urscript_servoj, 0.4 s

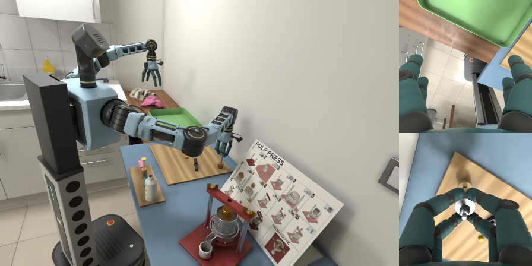R joints 67 62 -61 79 -102 96 8, 518 -421 903, 0 0 -100, -99 -10 0, 1, tips 19 -9 130, 19 9 130, -19 6 130, -19 -7 130. L joints 121 32 -101 69 -68 105 -52, 537 198 1132, 0 0 -100, 0 -100 0, 112, tips 19 66 131, 19 -66 131, -19 -66 131, -19 66 131. Torso joints 658. Base. Camera -354 -947 1508, 70 56 -45, 66 -75 10
servoj([1.1653, 1.0775, -1.0594, 1.3791, -1.7835, 1.6797, 0.1390]) # right
rq_move(252) # right
set_thumb([0.019, -0.009, 0.130]) # right
set_index([0.019, 0.009, 0.130]) # right
set_middle([-0.019, 0.006, 0.130]) # right
set_ring([-0.019, -0.007, 0.130]) # right
servoj([2.1036, 0.5541, -1.7575, 1.2035, -1.1839, 1.8243, -0.9147]) # left
rq_move(0) # left
set_thumb([0.019, 0.066, 0.131]) # left
set_index([0.019, -0.066, 0.131]) # left
set_middle([-0.019, -0.066, 0.131]) # left
set_ring([-0.019, 0.066, 0.131]) # left
set_torso([0.658])
set_base([0.000, 0.000, 0.0000])

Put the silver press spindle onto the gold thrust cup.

servoj([1.2720, 1.3283, -0.9674, 1.5531, -1.6498, 1.8792, -0.3319]) # right
rq_move(255) # right
set_thumb([0.018, 0.002, 0.125]) # right
set_index([0.019, -0.009, 0.121]) # right
set_middle([-0.019, -0.011, 0.121]) # right
set_ring([-0.019, 0.011, 0.121]) # right
servoj([2.1043, 0.5554, -1.7573, 1.2059, -1.1838, 1.8241, -0.9135]) # left
